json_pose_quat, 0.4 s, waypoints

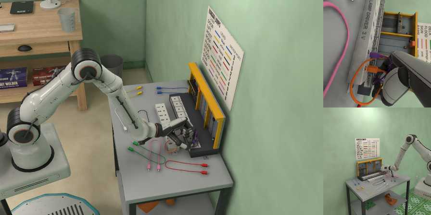R 759 -170 854, 58 -67 -48, 80 58 16, 0, tips 21 52 154, 26 79 158, 9 64 89, -15 62 79, -31 59 72. Base. Camera 66 -1074 2033, 37 66 -65, 89 -45 4
{"arm": {"position": [0.759, -0.170, 0.854], "rotation": [0.484, 0.429, 0.744, -0.169], "gripper": 0.000, "thumb": [0.021, 0.052, 0.154], "index": [0.026, 0.079, 0.158], "middle": [0.009, 0.064, 0.089], "ring": [-0.015, 0.062, 0.079], "little": [-0.031, 0.059, 0.072]}, "base": [0.000, 0.000, 0.000]}

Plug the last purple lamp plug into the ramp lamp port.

{"arm": {"position": [0.756, -0.171, 0.844], "rotation": [0.490, 0.432, 0.740, -0.163], "thumb": [0.027, 0.074, 0.143], "index": [0.031, 0.057, 0.144], "little": [-0.030, 0.059, 0.073]}}
